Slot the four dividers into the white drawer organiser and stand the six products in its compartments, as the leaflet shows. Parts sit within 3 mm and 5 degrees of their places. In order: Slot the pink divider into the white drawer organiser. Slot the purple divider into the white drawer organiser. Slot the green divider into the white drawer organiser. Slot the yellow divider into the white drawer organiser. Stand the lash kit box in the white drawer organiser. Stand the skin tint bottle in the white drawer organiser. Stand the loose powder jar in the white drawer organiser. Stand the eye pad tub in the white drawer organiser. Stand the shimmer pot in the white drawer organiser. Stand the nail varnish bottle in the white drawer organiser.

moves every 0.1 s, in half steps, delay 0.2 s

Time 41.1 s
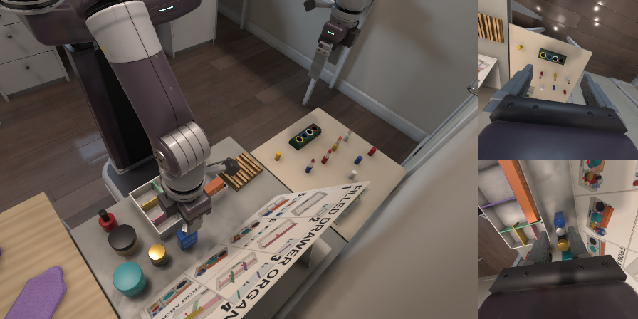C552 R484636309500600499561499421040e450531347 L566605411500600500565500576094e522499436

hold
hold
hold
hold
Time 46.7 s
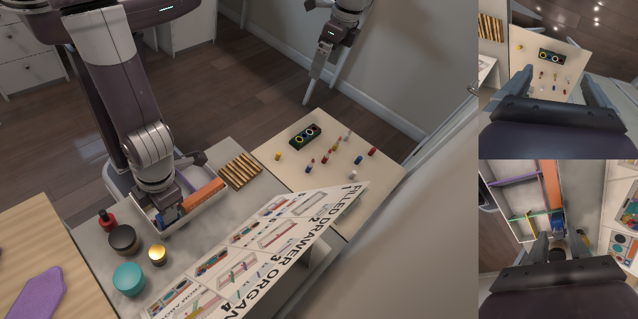C552 R470642317501600500566499425045e446527347 L566605412500600500565500576094e522500436

R429496461501558502510
R430512465500562500500
R442524471500556500500
R462530482501540502500
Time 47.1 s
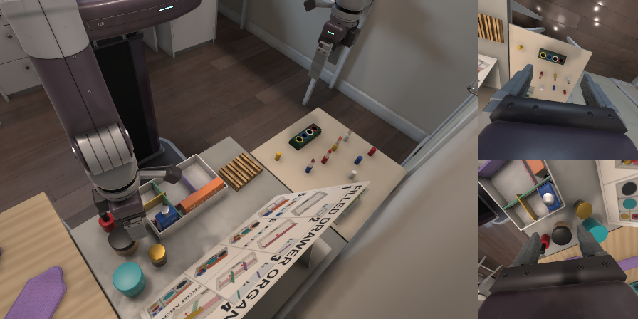C552 R456639309500600500536500407071e438522342 L566605412500600500565500576094e522500436

R482528493501522502500
R495514498498510501500
hold
R499498503
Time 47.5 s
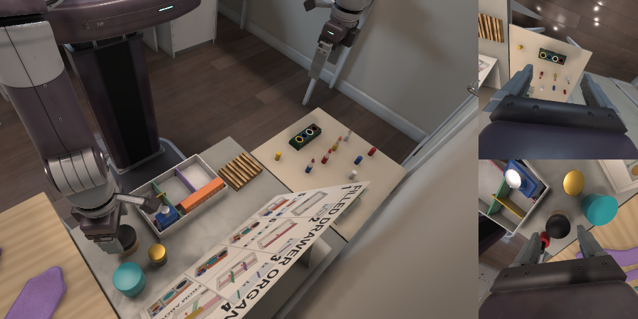C552 R449645306500600501511501401071e433527338 L566605411500600500565500576094e522500436

hold
R498500501
R498508501
R499516503
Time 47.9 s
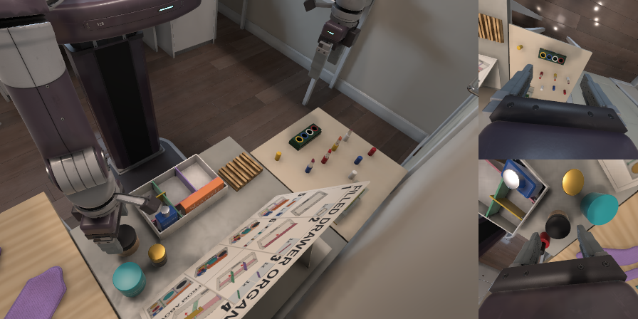C552 R449645306500600500510500401071e433527338 L566605412500600500565500576094e522500436

R499528503
R501538502
R499534503
R498520501
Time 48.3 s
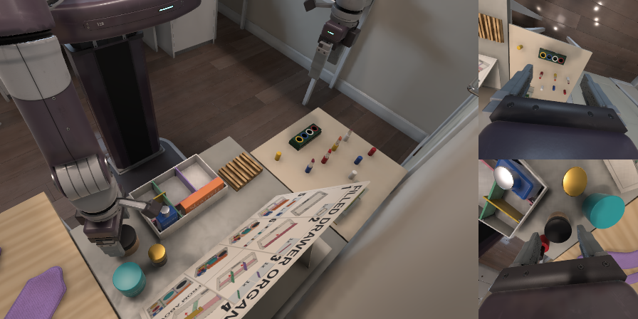C552 R449650306500600500510500401071e433531337 L566605412500600500565500576094e522500436

R498510501
R498502501497500499460
R498498501498500501460
R499496503500500500460
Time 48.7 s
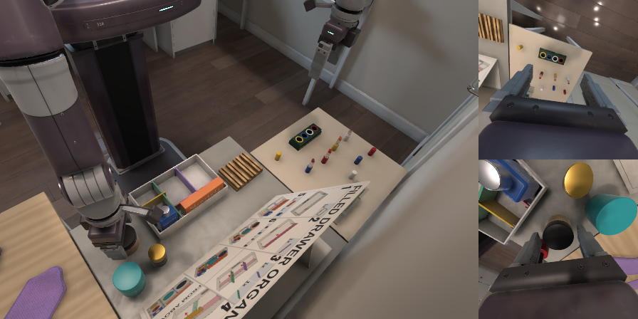C552 R449655306500600500510500401070e434536336 L566605412500600500565500576094e522500436

R501498502500500500490
R500498500500500500490
R498498501500500500490
hold
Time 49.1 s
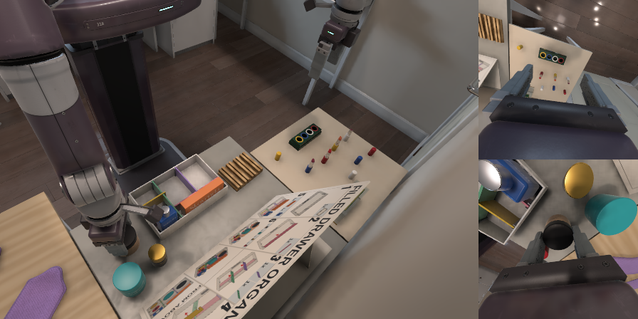C552 R449655306500600499511500401054e434536336 L566605412500600500565500576094e522500436

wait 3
R498484501
R498464501
R499436503
R502414506
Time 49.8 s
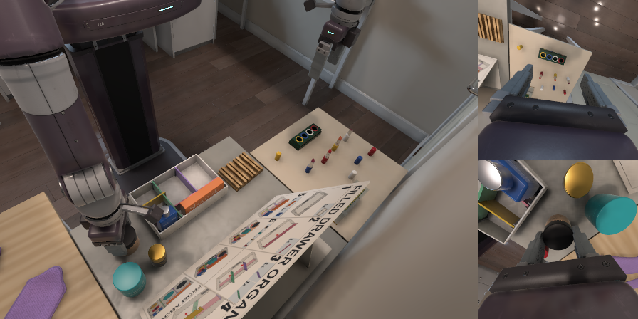C552 R449654306500600499511499401054e434534336 L566605411500600500565500576094e522500436

R512408517502496499500
R521418534502488499500
R536444552501466502500
R546472565501444502500
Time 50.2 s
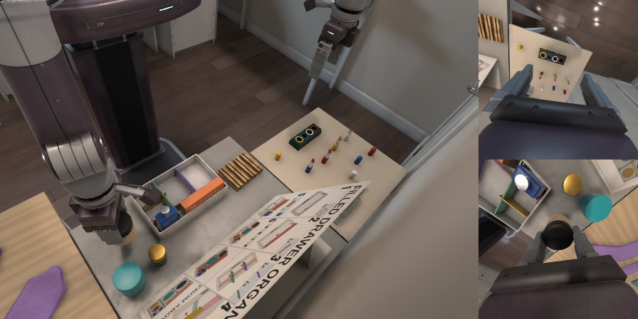C552 R450637307500600499512499401054e433520340 L566605412500600500565500576094e522500436

R548488566502434499500
R547496563502432499500
R543500558502432499500
R539500555502432499500
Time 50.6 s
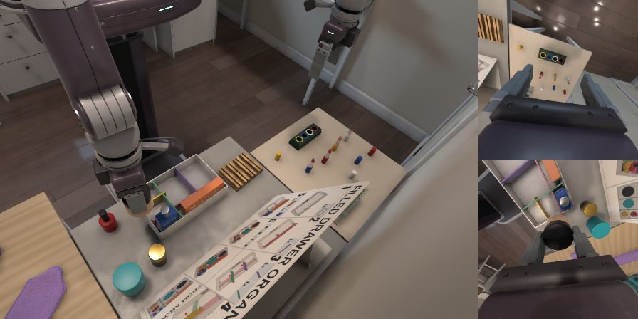C552 R460629320500600499546499411054e438512350 L566605412500600500565500576094e522500436

R537500556500432500500
R537502554500432500500
R538502553502432499500
R538500553502434499500
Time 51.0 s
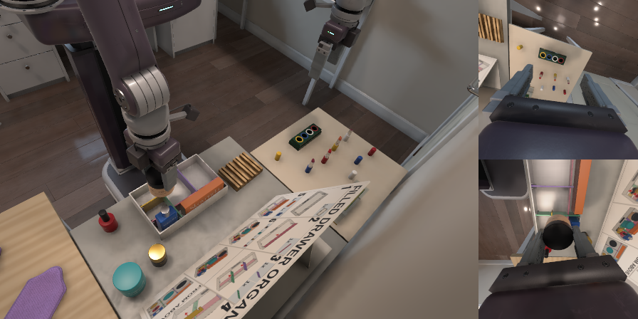C552 R469629332500600499584500446054e445511357 L566605412500600500565500576094e522500436

R539504555500434500500
R540510557500434500500
R538528551502436499500
R531542541502442499500
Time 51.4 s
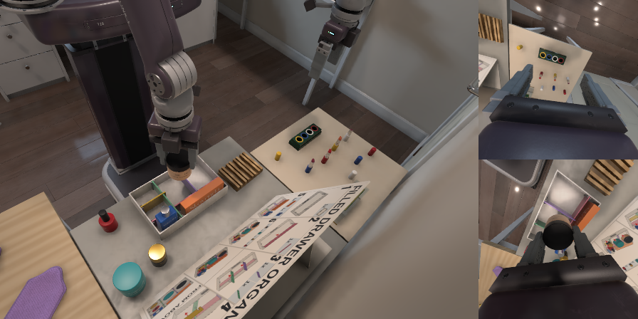C552 R478630344500600499600500495054e451511364 L566605412500600500565500576094e522500436

R517544525502458499500
R505534511501474497500
R497516503499488498500
R496504502
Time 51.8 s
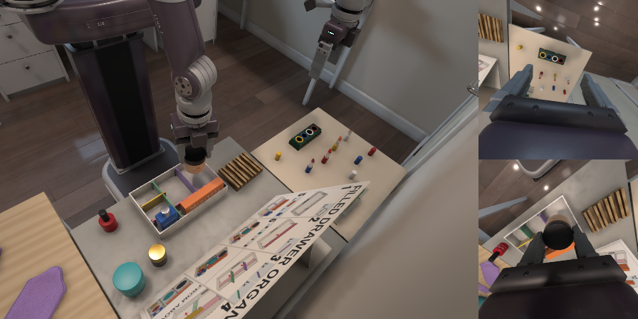C552 R485638353499600500593501536054e458518369 L566605412500600500565500576094e522500436

hold
hold
R501508497502502499500
R504520494
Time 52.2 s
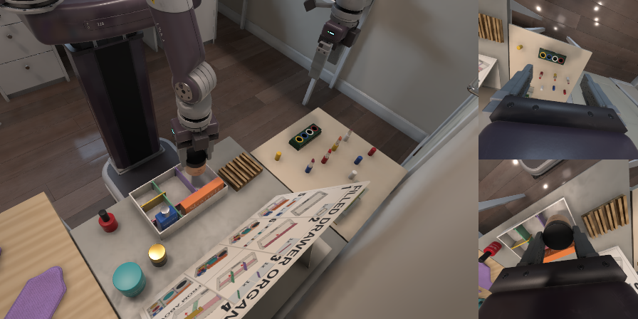C552 R485641353500600499591500541054e459520369 L566605412500600500565500576094e522500436

R503530497
R500536500
R498536501
R497532499
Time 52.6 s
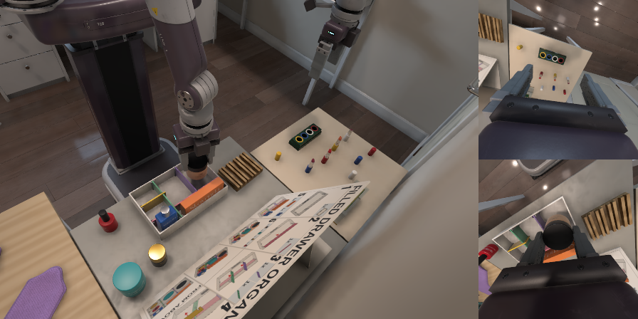C552 R486645352500600500591500540054e460524368 L566605412500600500565500576094e522500436

R496524500
R496516502
R498506501
hold
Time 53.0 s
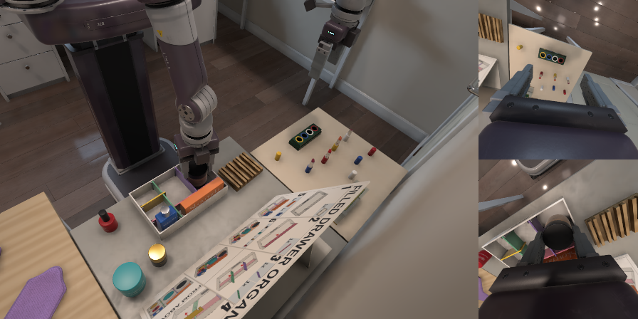C552 R486653352500600500591500541054e462531367 L566605412500600500565500576094e522500436

hold
hold
R498500501499500498512
hold
hold
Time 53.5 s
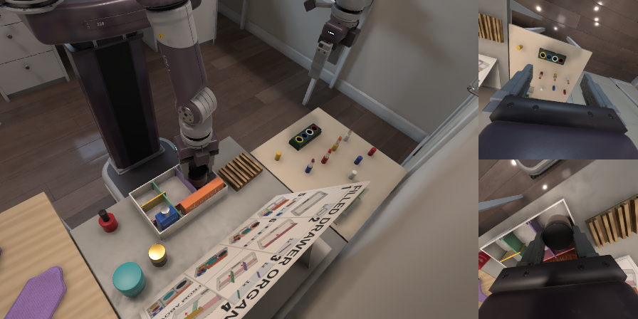C552 R486653353500600500591500541054e462532367 L566605412500600500565500576094e522500436

hold
R497490499
R497476499
R494456492
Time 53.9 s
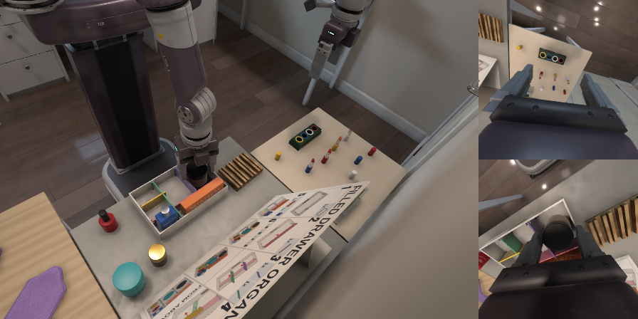C552 R486654353501600500591499541066e462532367 L566605412500600500565500576094e522500436

R488438477500502500500
R477440451501506502500
R463460420501512502500
R455480397500516500500
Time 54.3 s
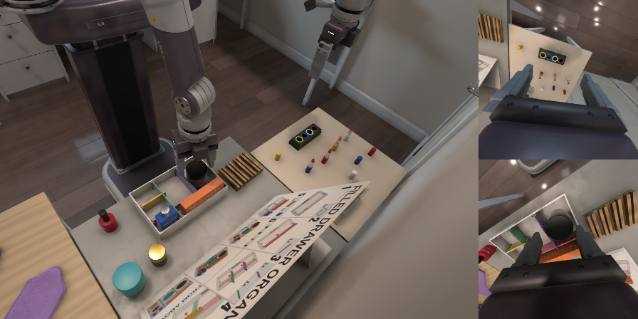C552 R485645350501600500592499540066e459524366 L566605412500600500565500576094e522500436

R452492385500520500500
R449498383500524500500
R449500383498526501500
R450500384498526501503
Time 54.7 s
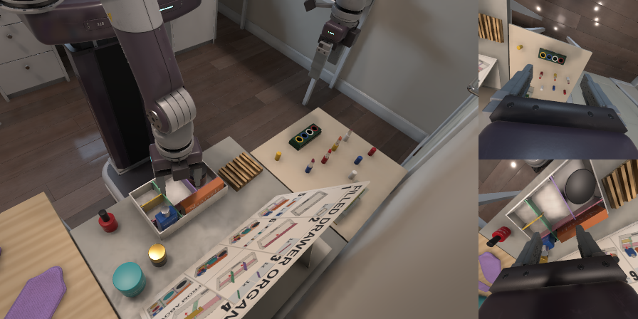C552 R477639329501600500596499529066e450522354 L566605412500600500565500576094e522500436

R449498383498524501500
R451500386498522501500
R454504394498518501500
R461510416497514499500
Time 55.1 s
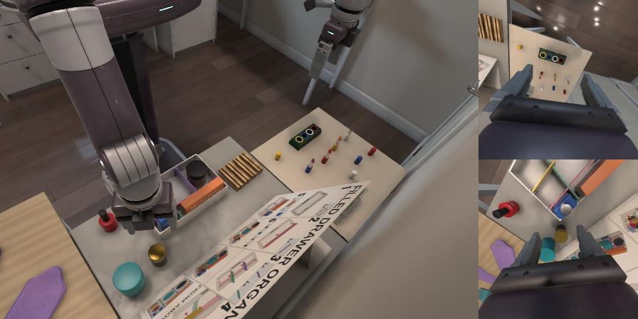C552 R466639304501600501599499511069e441528341 L566605412500600500565500576094e522500436

R476516449497510499500
R488514477
R494504492
hold
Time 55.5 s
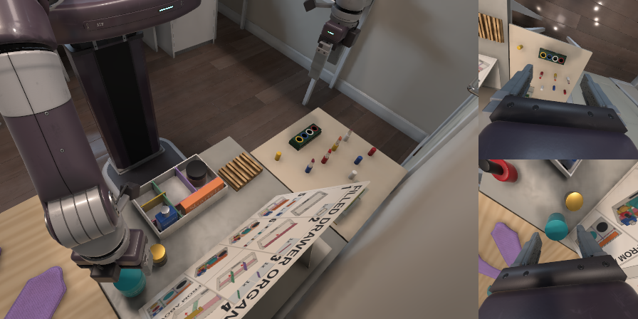C552 R458642286501600501600499500069e434539333 L566605411500600500565500576094e522499436

R500498500
hold
R498504501
R496514502
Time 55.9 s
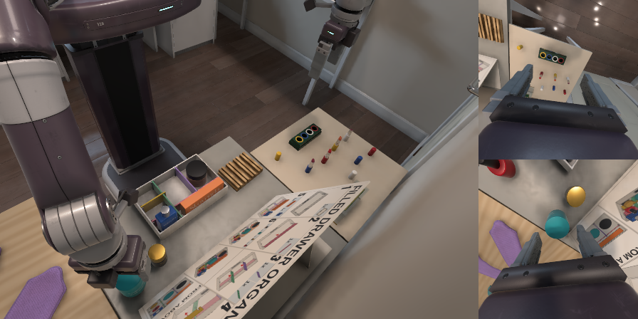C552 R458642285501600500600499499069e434540333 L566605412500600500565500576094e522499436

R497528503
R497542503
R496542502498500501500
R496534502
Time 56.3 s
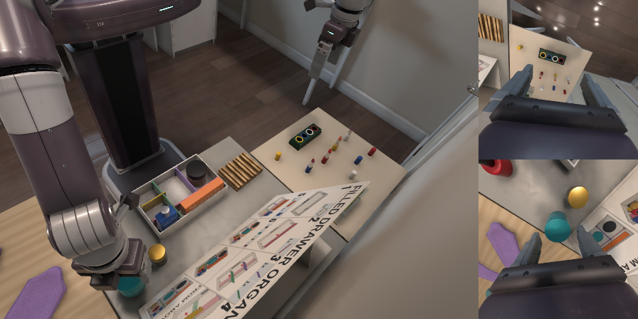C552 R458647285501600500600499500069e434543333 L566605412500600500565500576094e522500436

R499520503500500500500
hold
R498498501500500500460
R498498501500500500460
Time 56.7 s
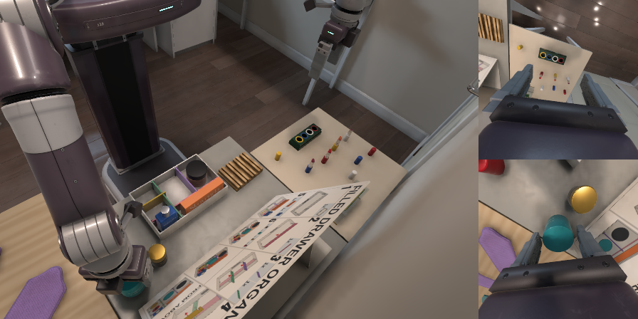C552 R457654285500600500600500499069e434550332 L566605411500600500565500576094e522500436

R499498503500500500460
R499498503500500500490
R499498503500500500490
R498498501500500500490
hold
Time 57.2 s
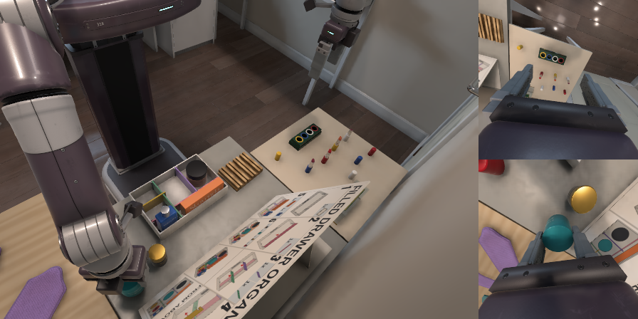C552 R457654285500600500600500499053e434551332 L566605412500600500565500576094e522500436

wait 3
R499486503
R499468503
R499438503
R500414504
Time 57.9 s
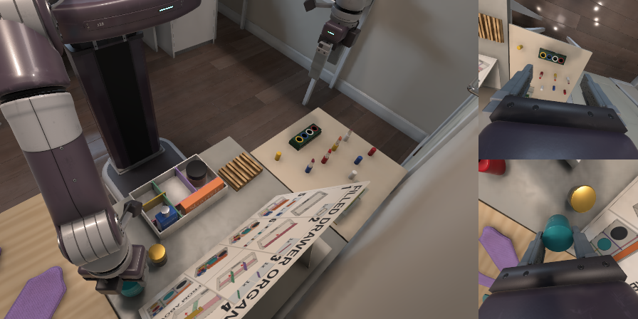C552 R457652285500600500600500499053e434550332 L566605411500600500565500576094e522500436

R502406519500500500500
R508414538
R515438565501504502500
R523462588503506501500
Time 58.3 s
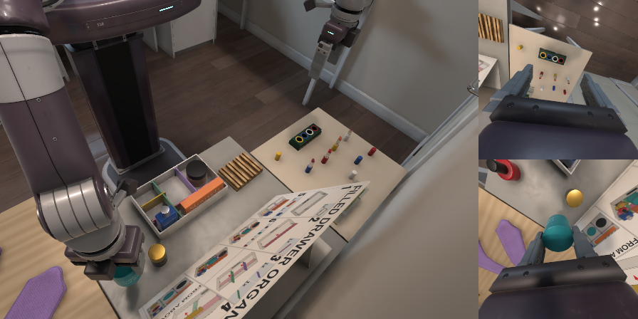C552 R458635287500600499600500500053e434534334 L566605411500600500565500576094e522499436

R528482604502508499500
R530494614502508499500
R530498618503510501500
R530500618503510501500e539468549 Le502504499
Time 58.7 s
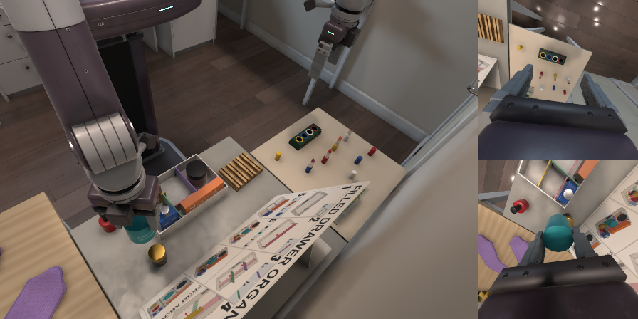C552 R464628307500600499600500495053e437518344 L566605412500600500565500576094e522500436

R528506614502510499500
R526516604502508499500
R519534579502506499500
R511550556502506499500
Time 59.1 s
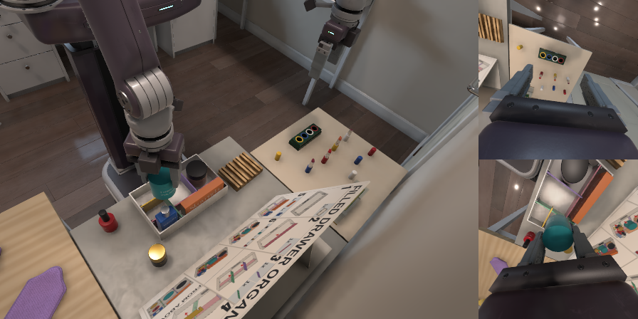C552 R470629331500600499599500488053e445511355 L566605412500600500565500576094e522500436

R504546529
R500534511500502500500
R499516503
hold
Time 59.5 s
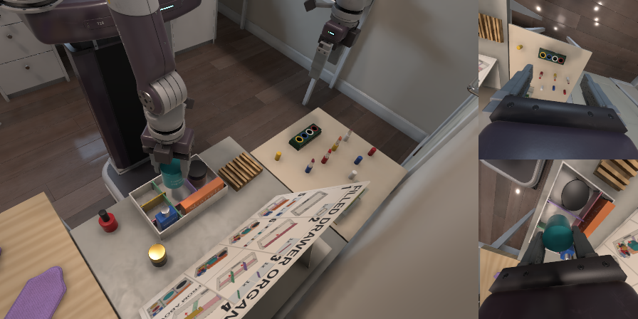C552 R473639341500600500599500484053e451516360 L566605412500600500565500576094e522500436

hold
R498498501
R500500500
R499508498
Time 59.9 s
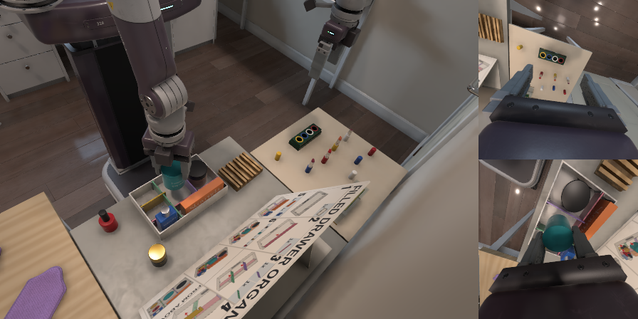C552 R473640342500600500599500484053e452518359 L566605412500600500565500576094e522500436

R499518498499502498500
R499528498
R499536498
R498536501
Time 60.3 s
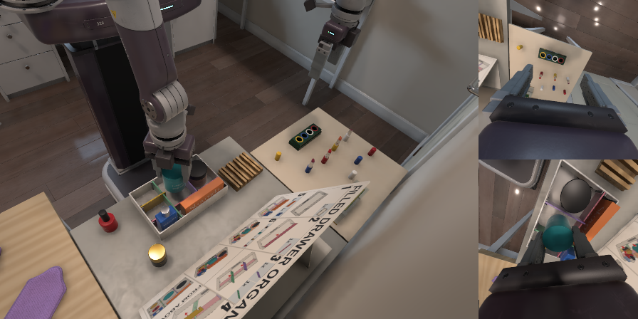C552 R473643341500600499599500483053e453520359 L566605412500600500565500576094e522500436

R498532501
R498524501
R496514502
R496506502
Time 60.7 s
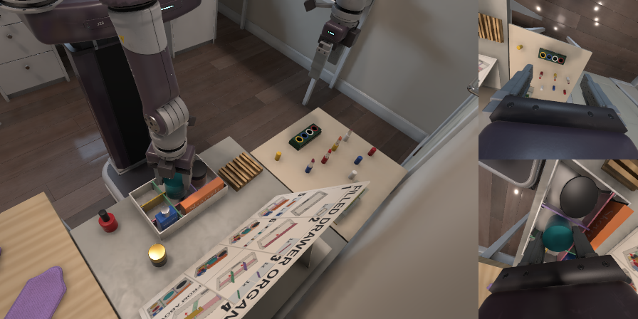C552 R474651341500600499599500483053e455527357 L566605412500600500565500576094e522500436

hold
hold
hold
R498502501500500500511
hold
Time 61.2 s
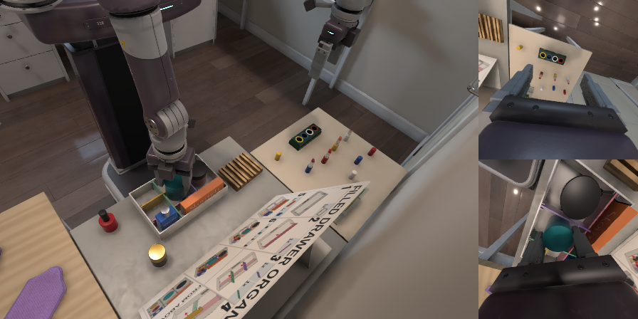C552 R474653341501600499599499483053e455529357 L566605412500600500565500576094e522500436

hold
hold
R498490501
R496478502
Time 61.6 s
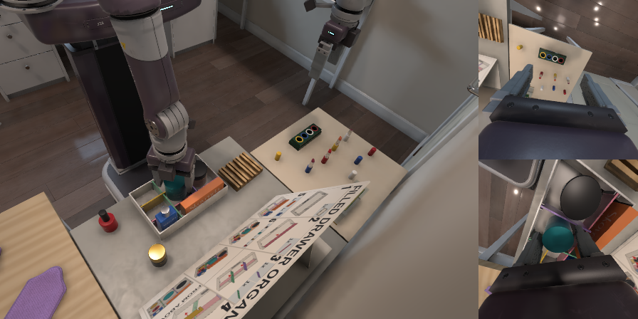C552 R474653341500600499599500483064e455530357 L566605412500600500565500576094e522500436

R496466491
R494456472
R492460442502500499495
R490474413
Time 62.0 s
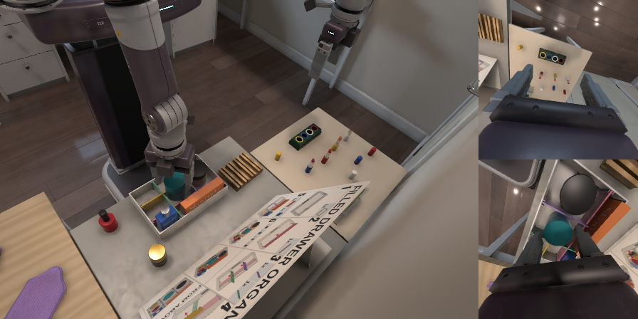C552 R473648340501600499599499483064e454526357 L566605412500600500565500576094e522500436

R490486391500500500496
R488492383
R488496387498500501497
R488500398
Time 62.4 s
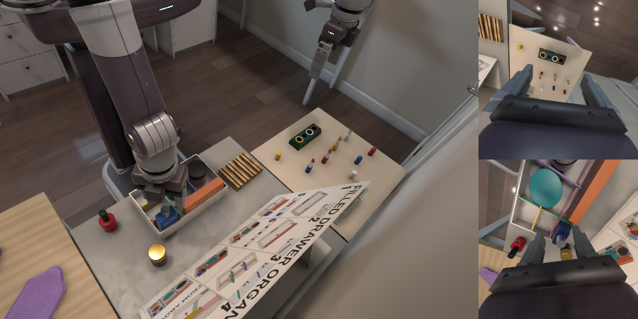C552 R472643319501600500599499483054e448525349 L566605412500600500565500576094e522500436

R491506423
R494512452
R497512477
hold
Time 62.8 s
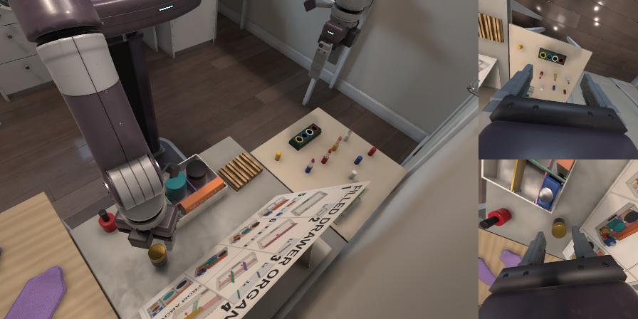C552 R469644300500600500599500483051e442534340 L566605411500600500565500576094e521500436

R498500501
hold
hold
R498508501
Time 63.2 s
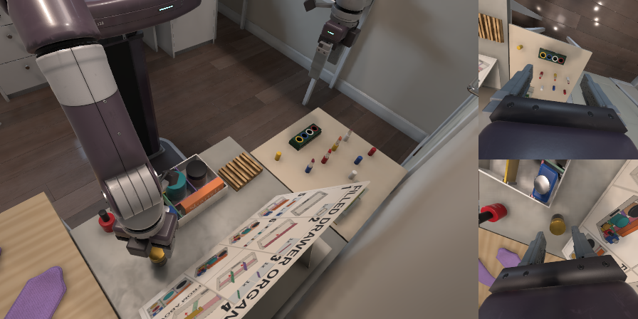C552 R469645298500600500599500483051e442537339 L566605412500600500565500576094e521500436

R498518501
R497530503
R499538503
R498534501
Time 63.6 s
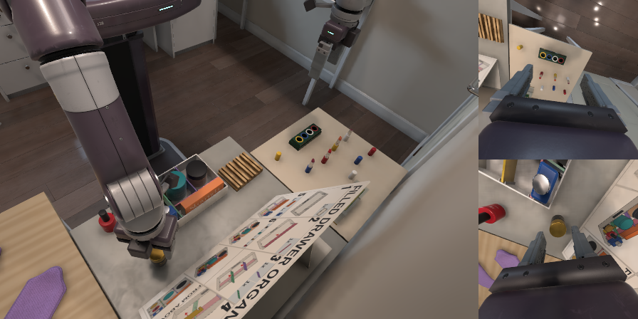C552 R469648298500600500599500483051e442539338 L566605412500600500565500576094e521500436

R498522501
hold
R498500501500500500460
R498498501500500500460
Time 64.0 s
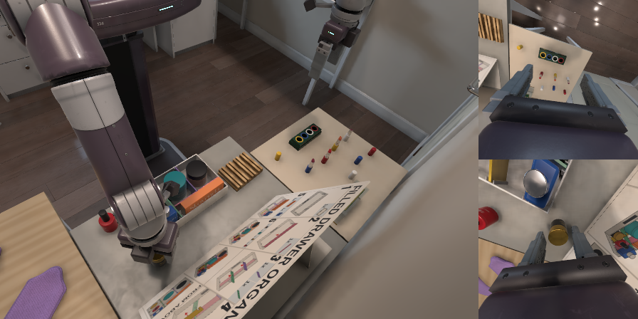C552 R469655298500600500599500483051e442546338 L566605411500600500565500576094e521500436

R498498501500500500463
hold
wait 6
R499484503
R499466503
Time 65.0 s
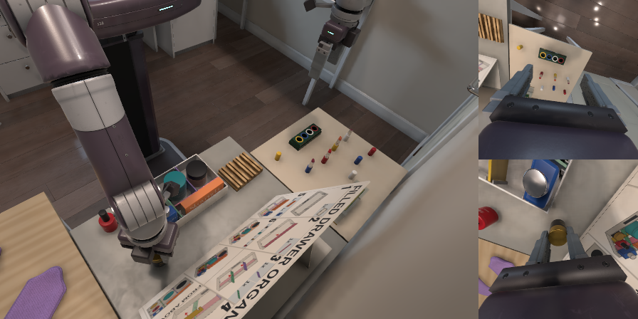C552 R469655298500600500599500483034e442546338 L566605412500600500565500576094e521500436

R498438501
R496416506
R491410524500502500500
R484422544502506499500
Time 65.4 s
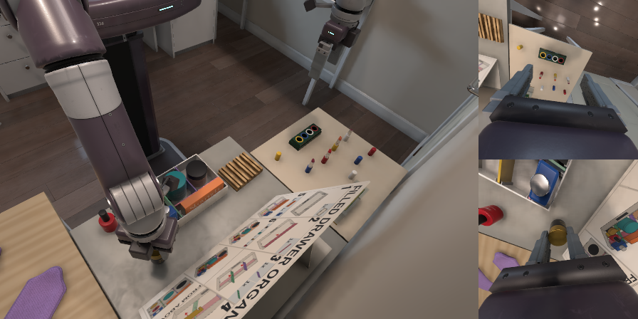C552 R469648298500600499599500483034e442539338 L566605411500600500565500576094e521500436

R474450570503512501500
R465476594503520501500
R460494609501528502500
R460506609501530502500
